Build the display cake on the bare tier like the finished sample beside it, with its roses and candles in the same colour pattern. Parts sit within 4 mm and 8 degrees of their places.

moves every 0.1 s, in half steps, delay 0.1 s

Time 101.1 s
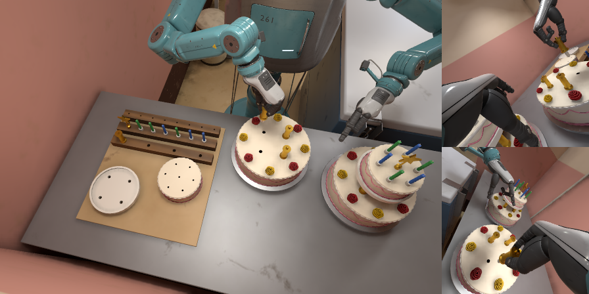C563 R531655357499600500571501430005t515532624i516559625m507545563e460642408 L587663347465588468552547572071t515512623i515396624m506456575e676638421

R502558500
R500538500500500500500
R500518500
hold
hold
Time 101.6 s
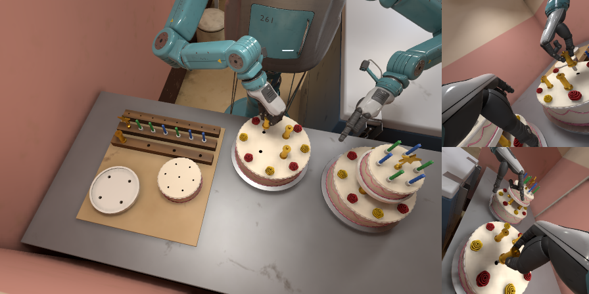C563 R532666357500600500572500430005t515532624i516559625m507545563e459647410 L587663347465588468552547572071t515512623i515396624m506456575e676638421

R498506500e494496502
R498512500
R498516500
R500520500
R500524500
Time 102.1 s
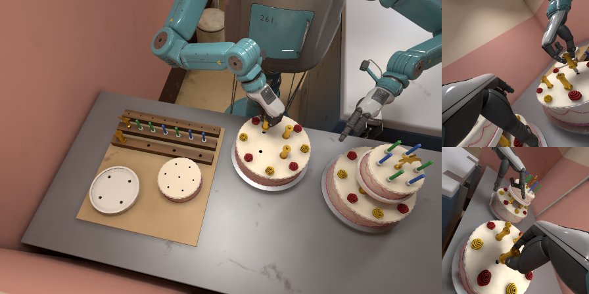C563 R532669357500600500572500430005t515532624i516559625m507545563e459648411 L587663347465588468552547572071t515512623i515396624m506456575e676638421

R500528500
R498526500
R500522500
R500514500
hold
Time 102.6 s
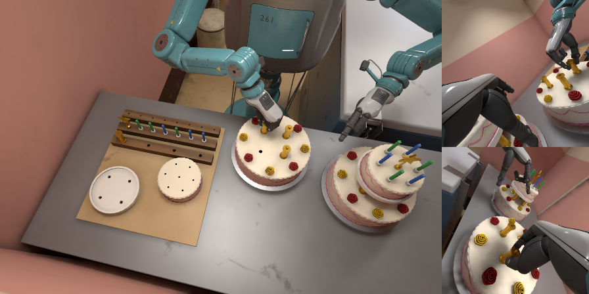C563 R532675357500600500572500430005t515532624i516559625m507545563e458650413 L586663347465588468552547572071t515512623i515396624m506456575e676638421

hold
Rt502509498i502491497
Rt501503499i501497499
Rt500499500i500501500
R500498500i499501500
R500488500t500498500i499502500
R498474500t500498500i500502500
R492452499t500494500i500507500m500500502
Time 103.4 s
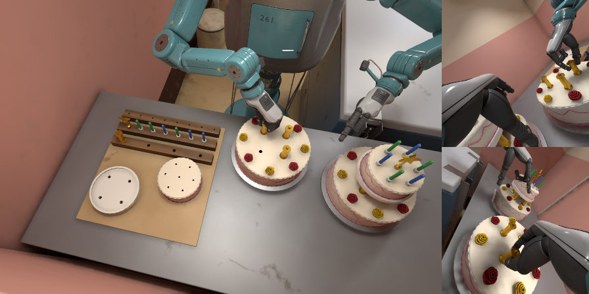C563 R532674358500600500572500430009t515530624i515561625m507545563e458649412 L586663347465588468552547572071t515512623i515396624m506456575e676638421

R480440499t500493500i500508500m500501504
R450454500500502500500m499499507
R420476502t500498500m499500506
R400496501m499499505
R394506500500502500500m500500502
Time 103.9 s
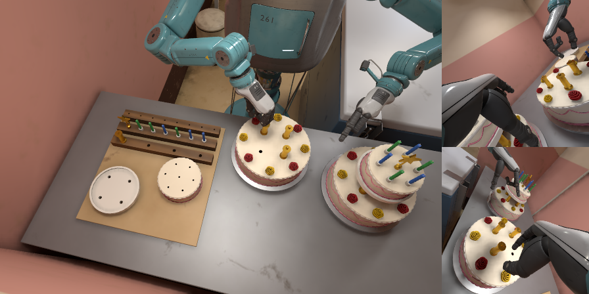C563 R519663358500600500571500429019t515523624i515570625m506545570e448645416 L587663347465588468552547572071t515512623i515396624m506456575e676638421

R390512502m500500502
R390512502500504500500m500500502
R390514502
R390516500502504500500m500500502
R390516500
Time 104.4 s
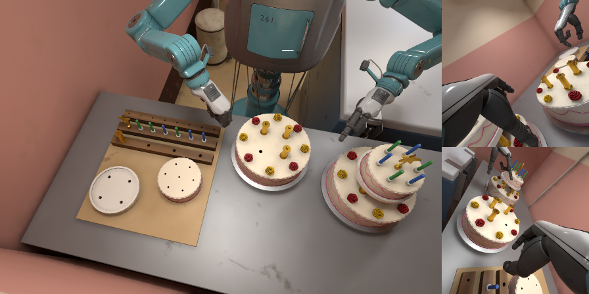C563 R490666358500600500569499428019t515523624i515570625m506544573e434644431 L586663347465588468552547572071t515512623i515396624m506456575e676638421

R390516502500502502500m500500501
R390516502500502502500
R390516502500504500500
R392516500
R390516500
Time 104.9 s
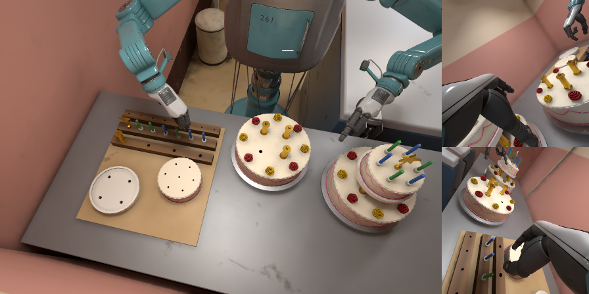C563 R460671358500600500567499426019t515523624i515570625m506544574e426641442 L587663347465588468552547572071t515512623i515396624m506456575e676638421

R390516502500502502500
R390516502500504502500
R390516500
R394514500500504500500
R400514501
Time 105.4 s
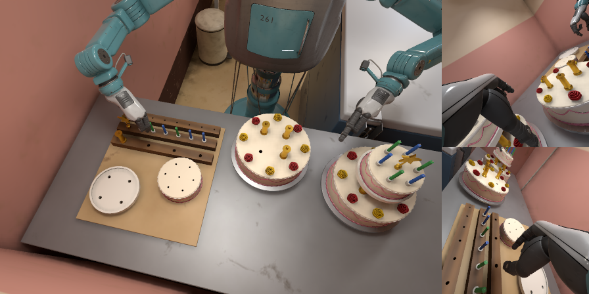C563 R431675359500600500566499425019t515523624i515570625m506544574e425639443 L586663347465588468552547572071t515512623i515396624m506456575e676638421

R410512502
R434510501502502502500
R460506501
R482504501
R494500500
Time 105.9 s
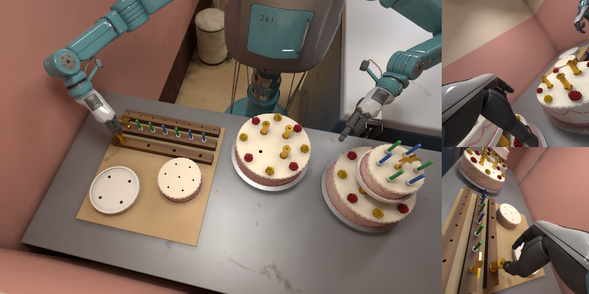C563 R413677359501600500564500423019t515523624i515570625m506544574e426636438 L587663347465588468552547572071t515512623i515396624m506456575e676638421

hold
hold
R500510500
R500520502
R500536502498502502500
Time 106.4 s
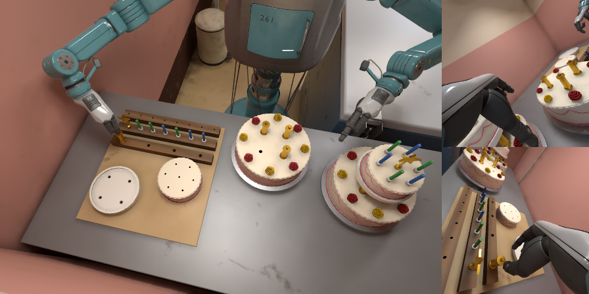C563 R412679359500600500564500423019t515523624i515570625m506544574e427636438 L587663347465588468552547572071t515512623i515396624m506456575e676638421

R500548500
R498550502
R500544500t500502500i499497500
R500532500t500508500i500492500
R500522500t500511500i500488500
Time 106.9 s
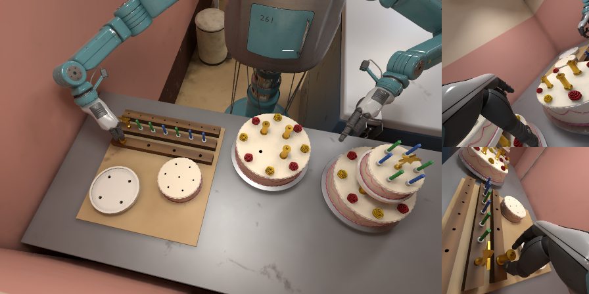C563 R412690359499600499564500423017t515524624i515569625m506544574e428641438 L586663347465588468552547572071t515512623i515396624m506456575e676638421

R500512500t500511500i500494500
Rt500503500i500494500
Ri501496499
Rt501504498i502490497m500500498
Rt501511496i502487495m500500497
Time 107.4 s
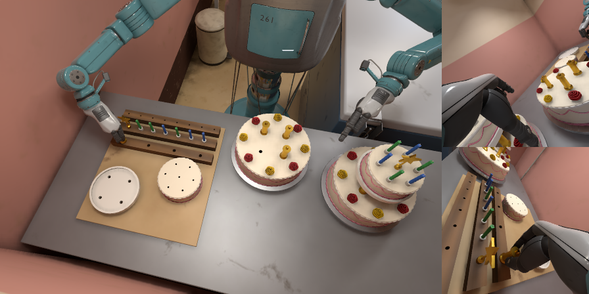C563 R412692359499600499564500423006t515531625i516560626m506544574e428641438 L587663347465588468552547572071t515512623i515396624m506456575e676638421

R500498500t502513496m500500497
R500488500t502514496i502488496m500500497e494488502
R498472500m500500497e490482503
R500448500m500500497
R500428500m500500497
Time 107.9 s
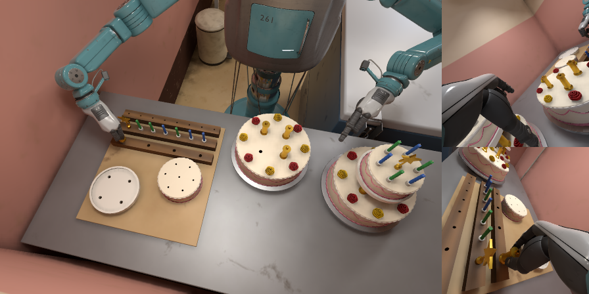C563 R412688359499600500564500423005t515532624i516559625m506544569e427639439 L586663347465588468552547572071t515512623i515396624m506456575e676638421

R500408500
R502394500m500500497
R510390499
R524396496
R553418492m500500497
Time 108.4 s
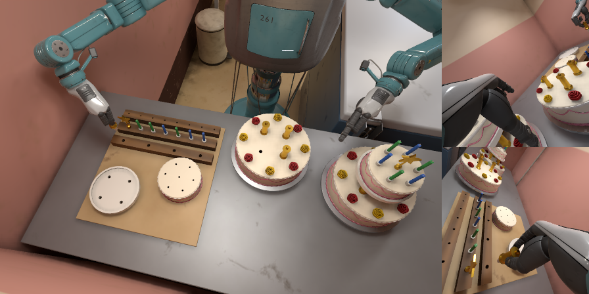C563 R414662359499600499564500423005t515532624i516559625m506544565e424629438 L586663347465588468552547572071t515512623i515396624m506456575e676638421

R579444488502498500500
R597472483502496498500
R608490482500496498500e507512492
R612500482500496498500e509514491
R612500482
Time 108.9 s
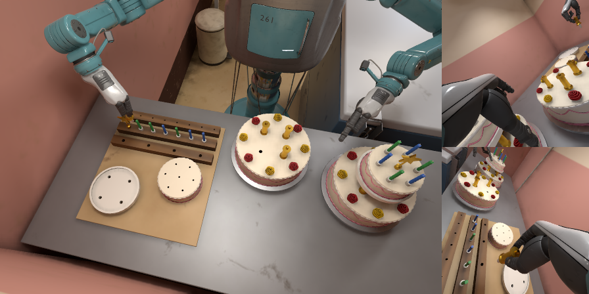C563 R437652355499600500565501424005t515532624i516559625m506544563e426631436 L586663347465588468552546572071t515512623i515396624m506456575e676638421

R612500482500496498500
R612500482
R612500482498496500500
R612498480
R612498480500498498500
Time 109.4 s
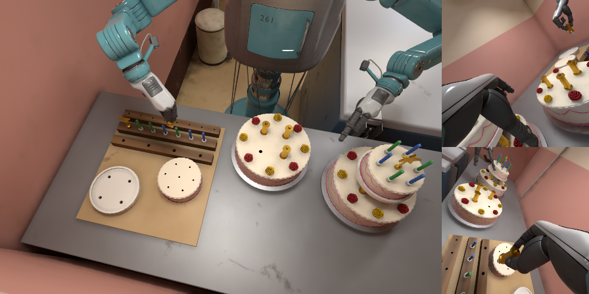C563 R464652351499600500567500426005t515532624i516559625m506544563e431634429 L586663347465588468552547572071t515512623i515396624m506456575e676638421

R610498482500496498500
R610500482
R610498482500498500500
R612498482500496500500e554494452
R612500482
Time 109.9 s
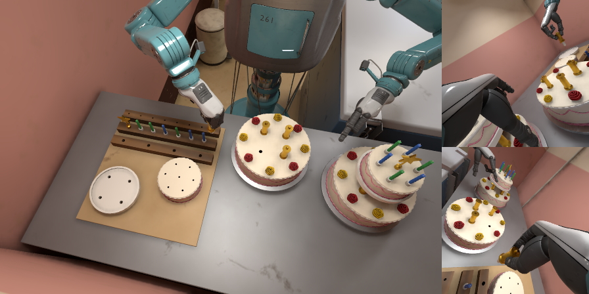C563 R496651345499600500569500428005t515532624i516559625m506544563e446634414 L586663347465588468552546572071t515512623i515396624m506456575e676638421

R610500482
R608500482500496500500
R595508485
R577524487
R547548491498500498500
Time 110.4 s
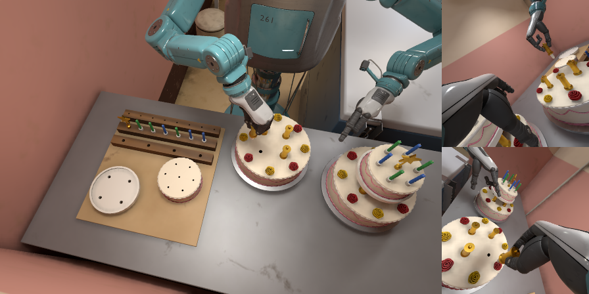C563 R524653341499600501571501430005t515532624i516559625m506544563e463634404 L587663347465588468552547572071t515512623i515396624m506456575e676638421

R520566497
R504560500
R500540500
R500520500t503513496m500501500
hold
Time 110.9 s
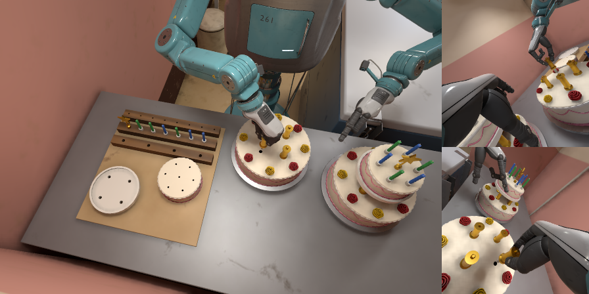C563 R529666340500600500571500430005t515532624i516559625m506544563e464640405 L586663347465588468552547572071t515512623i515396624m506456575e676638421

hold
hold
R498504500498500500500
R496508502496500502500
R496510502494500502500
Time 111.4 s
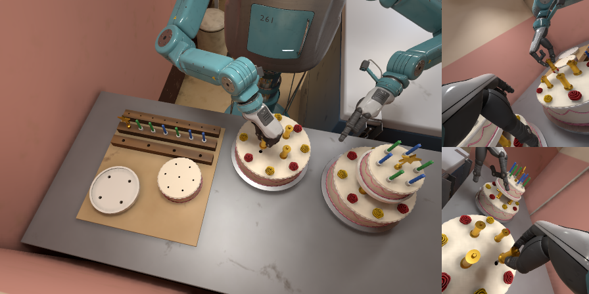C563 R528667340500600499571499430005t517532624i516559625m506545563e463641406 L587663347465588468552547572071t515512623i515396624m506456575e676638421

R498512502
R498514500
R498518500
R500522500
R500526500
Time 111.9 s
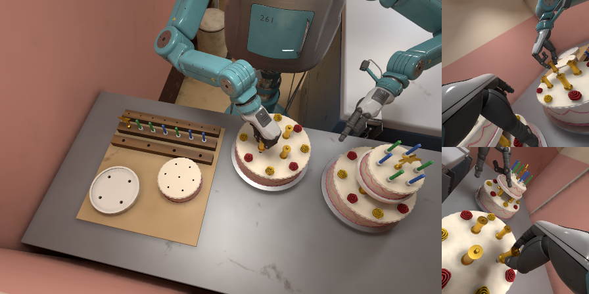C563 R528670340499600497571498430005t517532624i516559625m506545563e462644408 L587663347465588468552547572071t515512623i515396624m506456575e676638421

R500524500
R500518500
R500510500
R500504500
hold
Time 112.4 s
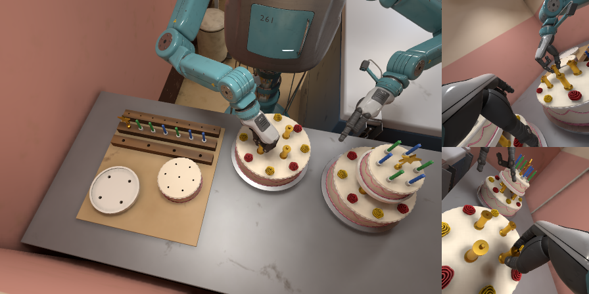C563 R528675340499600497571498430005t517532624i516559625m506545563e462646408 L586663347465588468552547572071t515512623i515396624m506456575e676638421

hold
Rt500506498i500494498
Rt500499500i500499500
Ri500501500
R500498500t500499500i500502500
R500488500t500498500i500502500 L496500498
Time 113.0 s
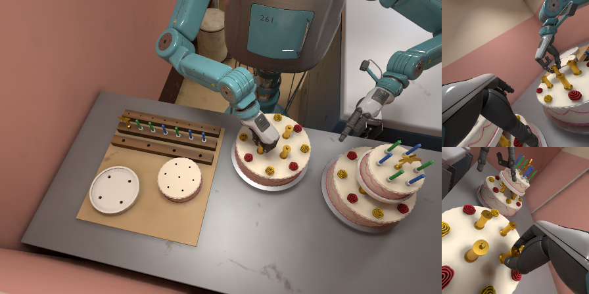C563 R528675340499600497571498430008t516531624i516561626m506545563e462646408 L587663347465588468552547572071t515512623i515396624m506456575e676638421

R500472500t500501500i500499500 L488498493502498500500
R500448500t500495500i500505500m500500501 L479498484506496502500
R498430498t500490500i500511500m500498504 L470496478508494503500
R490436493t499483500i499518499m500497506e495458486 L458496469512492503500
R485452487t499481500i499519500m500499504 L448494464514490503500
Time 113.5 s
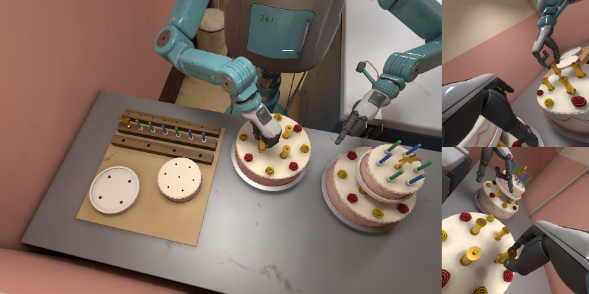C563 R528665340499600496571498430015t516526624i516566626m506545564e462641406 L582663344464589471549545575071t515512623i515396624m506456575e671645416

R481474487502506496500t499481500i499518500m500500506 L441492460516490503500
R483486487503514492500t500482500i500517500m500501506 L439492458516490503500
R475494482503524488500t500482500i500517500 L437492457516490503500
R468496476505530486500t500484499i501516498 L437494457516490503500
R458498469507532484500 L437494457516488503500
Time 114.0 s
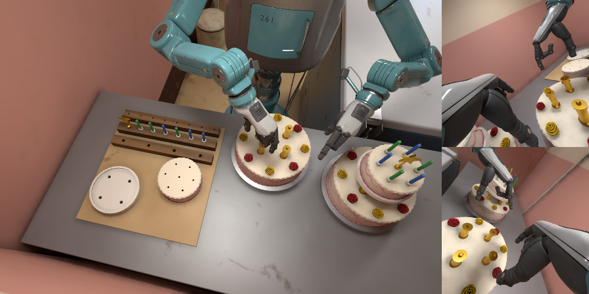C563 R522658336505600498562495421062t515494625i515598625m506544574e460637406 L565661333464591482540533585071t515512623i515396624m506456575e647656396

R452498465505532484500 L439492460516488503500
R450500464505532484500 L439492460516488503500
R452500467505532484500 L439494458516490505500
R452500467505534484500 L439494458516490505500
R450498464505534484500 L439494458516488503500
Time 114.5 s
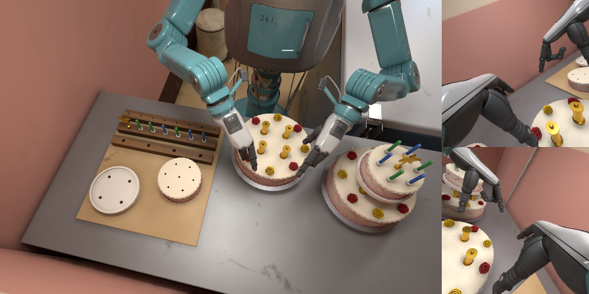C563 R510657327520598500535493407072t515488623i516605624m506544574e457638408 L549659322462592493531520593071t515512623i515396624m506456575e626654384

R450498464507532484500 L439492458516488503500
R450500464507532484500 L439494458516490503500
R452500465505534484500 L443494460514490503500
R454500467505534484500 L447494462514490503500
R456498469505530486500 L454494469512490503500
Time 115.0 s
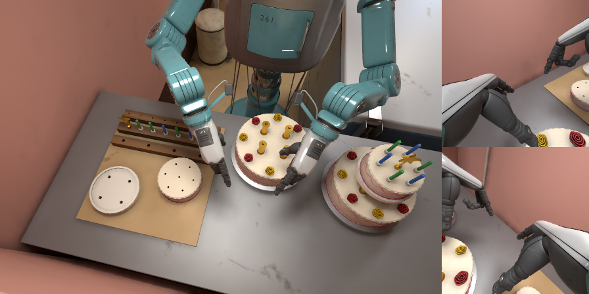C563 R499657318533594498507496400072t515488623i516605624m506544574e457637407 L534658312460592502522507597071t515512623i515396624m506456575e609648377

R460498473505526488500 L464496473508492503500
R471500480503520492500 L475498482504494502500
R485500487500512494500 L485498489502498502500
R494498494500506498500
L498498498500500500500
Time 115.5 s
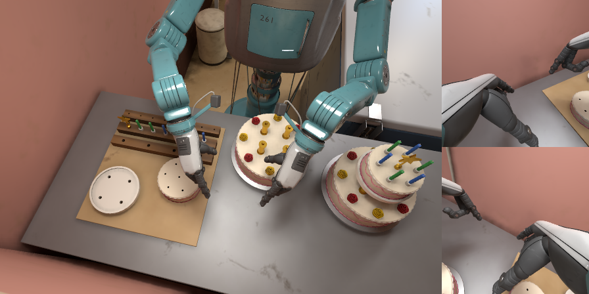C563 R490657312542591494485500401072t515488623i516605624m506544574e458635406 L525657306458591507516500599071t515512623i515396624m506456575e598641375

R500500500500500500500 L500500500
hold
hold
hold
Re510512499
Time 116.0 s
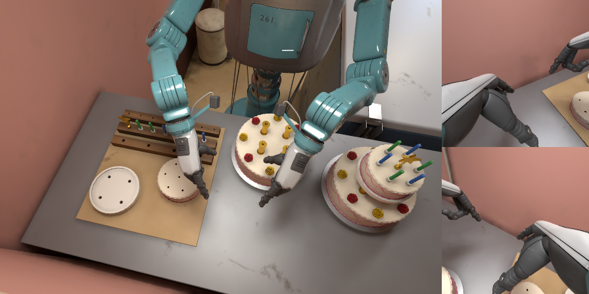C563 R490657312542591494485500401072t515488623i516605624m506544574e458635406 L525657306458591506516500599071t515512623i515396624m506456575e598640375

Re524524496
Re532528494
Re536526495
Re538522495
Re540520495
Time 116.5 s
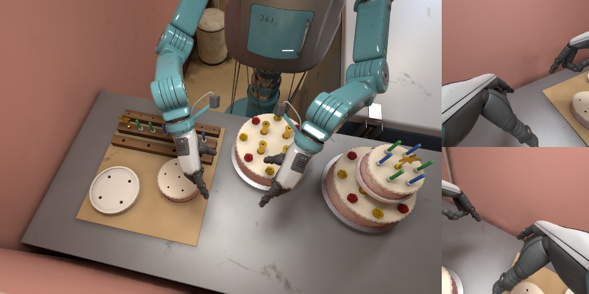C563 R490656312542591494485500401072t515488623i516605624m506544574e466642405 L525657306458591506516500599071t515512623i515396624m506456575e598640375

Re541518493
Re532512494
hold
hold
hold
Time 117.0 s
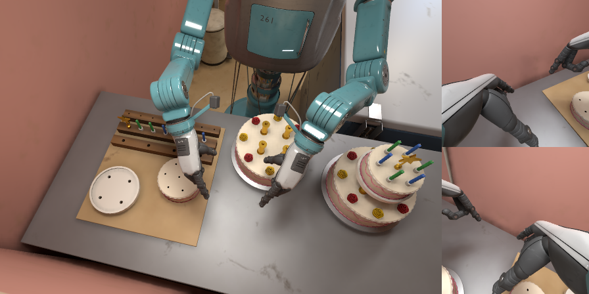C563 R490657312542591494485500401072t515488623i516605624m506544574e472644404 L525657306458591506516500599071t515512623i515396624m506456575e598641375

hold
hold
R500500500 B502497498
B506489491
B513478482
B519466474
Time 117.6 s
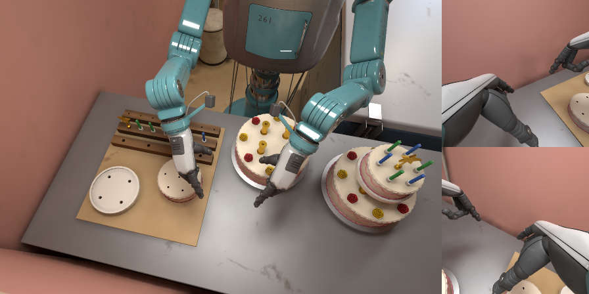C563 R481656312541591492482500402072t515488623i516605624m506544574e465644405 L516656306458591508519501598071t515512623i515396624m506456575e590641372

B524457467
B527451463
B528448460
B528448460
B526451462
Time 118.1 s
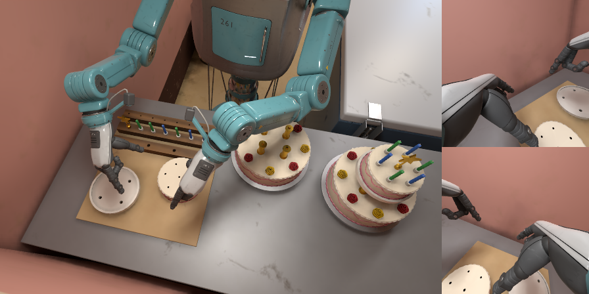C563 R428657316540591487468500405072t515488623i516605624m506544574e426644411 L461657305460591514533500594071t515512623i515396624m506456575e545641360

B523457467
B519466473
B514476481
B507488490
hold
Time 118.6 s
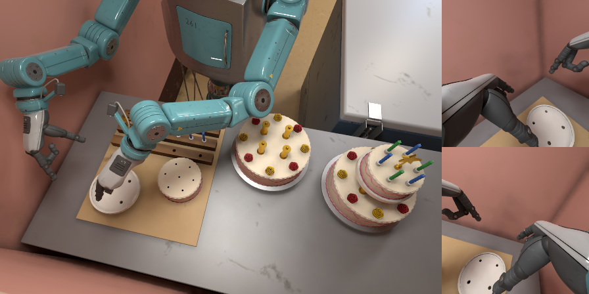C563 R395657323539590483460500408072t515488623i516605624m506544574e402644417 L427657309462591517541500591071t515512623i515396624m506456575e516640357

hold
hold
hold
hold
hold
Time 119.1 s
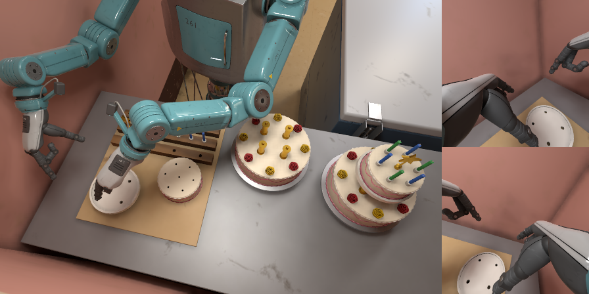C563 R396657323539591483460500408072t515488623i516605624m506544574e403644417 L428657309461591517541500591071t515512623i515396624m506456575e517641357

hold
hold
hold
hold
hold
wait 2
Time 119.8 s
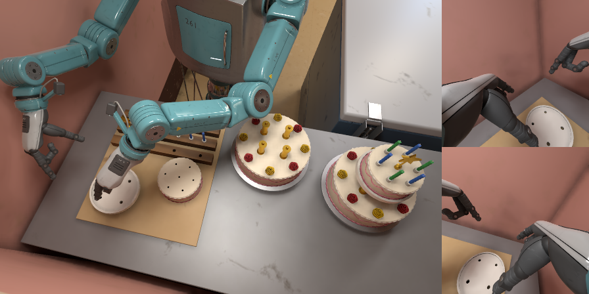C563 R396657323539591483460500408072t515488623i516605624m506544574e403644417 L428657309461591517541500591071t515512623i515396624m506456575e516641357

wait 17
Le510488490
Le523472481
Le528464476
Le524460479
Le523460481
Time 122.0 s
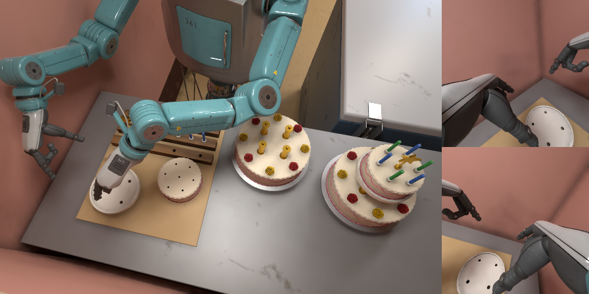C563 R396657323539591483460500408072t515488623i516605624m506544574e403644417 L428657309462591517541501591071t515512623i515396624m506456575e521634352

Le519456484
Le520456486
Le514454487
Le510454490
Le509454494
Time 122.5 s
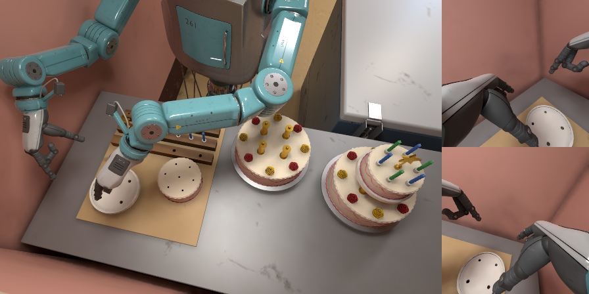C563 R396657323539591483460500408072t515488623i516605624m506544574e403644417 L428657309461591517541500591071t515512623i515396624m506456575e526622349

Le506452497
hold
hold
hold
hold
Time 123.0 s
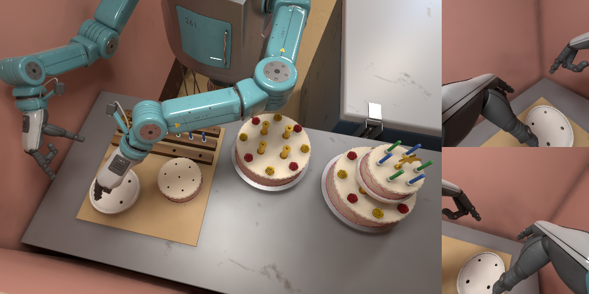C563 R396657323539591483460500408072t515488623i516605624m506544574e403644417 L428657309461591517541500591071t515512623i515396624m506456575e526616348

hold
R500502500 L500502500
R500510500 L500510500
R500524500e494512509 L500524500e500504500
R500546500e489520516 L500548500
R502568502 L500568500
R502586502 L502586500
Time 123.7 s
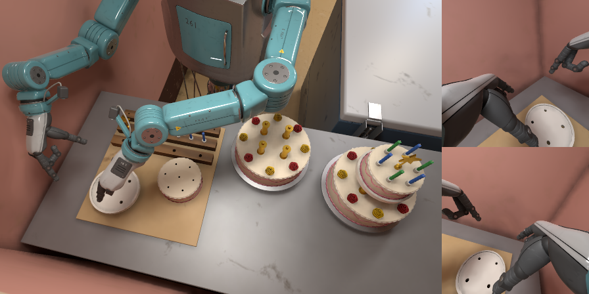C563 R396664323539591483460500408072t515488623i516605624m506544574e402648420 L428664309462591517541500591071t515512623i515396624m506456575e526620348

R502596502 L502594500
R502592502 L502590500
R502580500 L500578500
R502556500 L502556500
R502534500 L502536502e495512505
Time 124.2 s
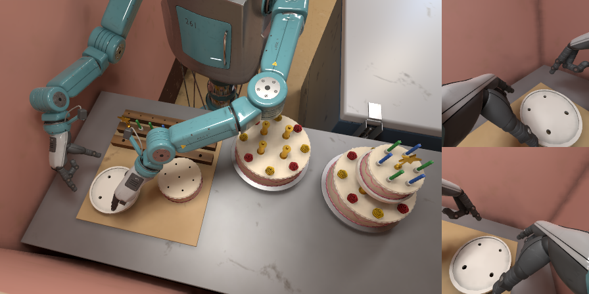C563 R397686323539591483460500408072t515488623i516605624m506544574e405656423 L429686309462591517541500591071t515512623i515396624m506456575e524631351

R500516502 L500516502
hold
R500500500
hold
hold
hold
